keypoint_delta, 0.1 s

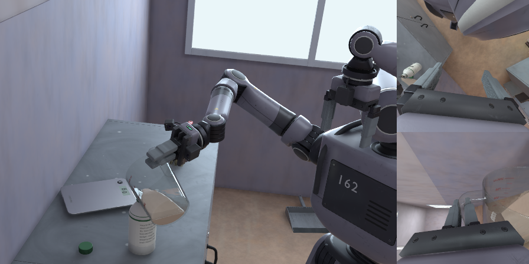R -64 555 1037, -70 11 -71, -12 95 27, 14. L 365 441 1010, 0 100 0, 64 0 -77, 94. Camera 894, 3 42 91, 100 -8 0

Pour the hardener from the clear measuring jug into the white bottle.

R499499502499512503503486495 L500500500
